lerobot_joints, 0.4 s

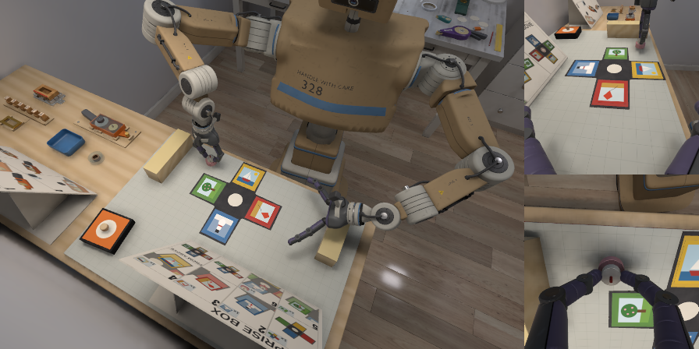R joints 124 47 -127 119 -69 12 74, 350 -331 51, 0 0 -100, 13 99 0, 21, tips 0 -20 146, 0 18 146. L joints 81 31 -89 83 -29 29 154, 465 2 105, 1 -91 -42, -100 -1 1, 126, tips 0 101 126, 0 -102 129. Torso joints 458. Base. Camera 835 12 831, -52 -16 -84, -33 94 2
{"right_j1.pos": 123.9, "right_j2.pos": 47.1, "right_j3.pos": -127.2, "right_j4.pos": 118.5, "right_j5.pos": -68.6, "right_j6.pos": 12.4, "right_j7.pos": 74.1, "right_grip.pos": 17, "right_thumb_x.pos": 0.0, "right_thumb_y.pos": -19.9, "right_thumb_z.pos": 145.8, "right_index_x.pos": 0.0, "right_index_y.pos": 18.0, "right_index_z.pos": 146.0, "left_j1.pos": 81.0, "left_j2.pos": 30.8, "left_j3.pos": -89.4, "left_j4.pos": 83.3, "left_j5.pos": -28.7, "left_j6.pos": 28.8, "left_j7.pos": 153.6, "left_grip.pos": 100, "left_thumb_x.pos": 0.0, "left_thumb_y.pos": 101.0, "left_thumb_z.pos": 126.5, "left_index_x.pos": 0.0, "left_index_y.pos": -102.3, "left_index_z.pos": 129.0, "t1.pos": 458.0, "forward.pos": 0.0, "left.pos": 0.0, "turn_left.pos": 0.0}

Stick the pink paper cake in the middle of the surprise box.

{"right_j1.pos": 123.2, "right_j2.pos": 41.3, "right_j3.pos": -124.4, "right_j4.pos": 113.9, "right_j5.pos": -68.9, "right_j6.pos": 15.8, "right_j7.pos": 75.8, "right_grip.pos": 5, "right_thumb_x.pos": 0.0, "right_thumb_y.pos": -14.8, "right_thumb_z.pos": 143.8, "right_index_x.pos": 0.0, "right_index_y.pos": 11.2, "right_index_z.pos": 144.1, "left_j1.pos": 81.0, "left_j2.pos": 30.8, "left_j3.pos": -89.4, "left_j4.pos": 83.1, "left_j5.pos": -28.7, "left_j6.pos": 28.9, "left_j7.pos": 153.6, "left_grip.pos": 100, "left_thumb_x.pos": 0.0, "left_thumb_y.pos": 100.8, "left_thumb_z.pos": 127.1, "left_index_x.pos": 0.0, "left_index_y.pos": -102.4, "left_index_z.pos": 128.9, "t1.pos": 458.0, "forward.pos": 0.0, "left.pos": 0.0, "turn_left.pos": 0.0}
